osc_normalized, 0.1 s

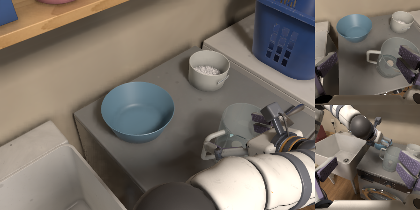R 265 -55 1198, 39 87 -29, 91 -40 2, 120. L 458 179 1085, 69 44 -57, 53 -85 0, 120. Camera 79 331 1563, 68 1 -73, 5 -100 3

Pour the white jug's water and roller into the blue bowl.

[0.000, 0.000, 0.000, 0.000, 0.000, 0.000, -1.00, 0.004, 0.005, -0.022, 0.000, 0.000, 0.000, -0.33]
